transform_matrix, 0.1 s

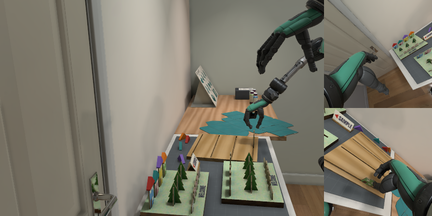R 364 -298 123, -1 -1 -100, 100 -9 -1, 16, tips 15 31 124, 24 62 125, 7 62 125, -10 40 66, -21 39 59. L 348 430 506, 0 0 -100, -100 -1 0, 96, tips 15 12 123, 21 -106 124, 4 -106 125, -13 -107 122, -28 -104 102. Base. Camera 485 1252 621, 20 -95 -25, -98 -20 -4
right matrix: 0.093 0.996 -0.010 0.364 0.996 -0.093 -0.010 -0.298 -0.011 -0.009 -1.000 0.123; gripper: 0.016; thumb: 0.015 0.031 0.124; index: 0.024 0.062 0.125; middle: 0.007 0.062 0.125; ring: -0.010 0.040 0.066; little: -0.021 0.039 0.059
left matrix: 0.008 -1.000 0.003 0.348 -1.000 -0.008 0.002 0.430 -0.002 -0.003 -1.000 0.506; gripper: 0.096; thumb: 0.015 0.012 0.123; index: 0.021 -0.106 0.124; middle: 0.004 -0.106 0.125; ring: -0.013 -0.107 0.122; little: -0.028 -0.104 0.102
base: 0.000 0.000 0.000

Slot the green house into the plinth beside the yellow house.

right matrix: 0.101 0.995 -0.002 0.365 0.995 -0.101 -0.007 -0.297 -0.007 -0.001 -1.000 0.118; thumb: 0.015 0.032 0.124; ring: -0.010 0.040 0.065; little: -0.021 0.040 0.059
